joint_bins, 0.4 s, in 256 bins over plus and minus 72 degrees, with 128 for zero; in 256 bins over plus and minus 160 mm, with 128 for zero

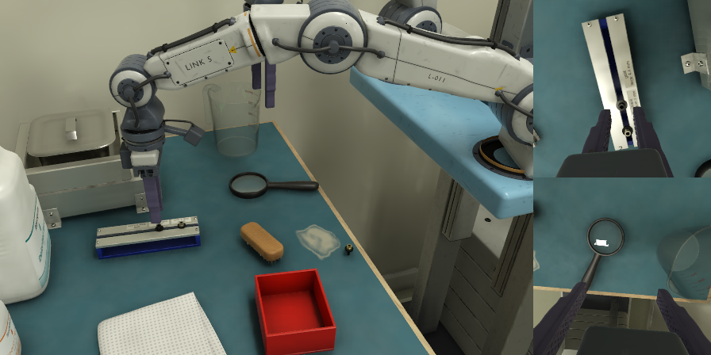R joints -5 8 123 0 49 5, 604 -159 197, 0 0 -100, 0 -100 0, 80. L joints -18 66 45 0 69 6, 849 2 74, 0 0 -100, -21 -98 0, 24. Torso joints 788. Camera 873 745 627, -24 -79 -56, -96 29 0

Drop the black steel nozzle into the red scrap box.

128 128 128 128 128 128 255 128 131 128 128 125 128 78 128
